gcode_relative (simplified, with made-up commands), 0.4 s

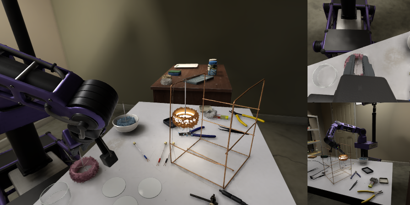R 429 47 87, -68 7 -73, 9 100 1, 16. Camera 835 -99 365, -60 71 -38, 78 62 -7

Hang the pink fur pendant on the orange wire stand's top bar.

G91 G1 X-2.3 Y-1.3 Z-3.4 A0.0 B0.0 C0.0 S12.9
